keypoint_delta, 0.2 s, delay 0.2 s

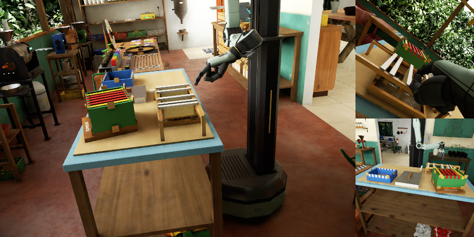R 122 403 1259, -29 96 -1, -96 -29 -1, 0, tips 41 93 113, 37 132 145, 7 48 77, -13 45 71. Base. Camera 1403, -3 40 91, 100 8 0

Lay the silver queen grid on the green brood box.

R524558497489497510490495517t500500500i500501500m500500501r500500500 B500500500
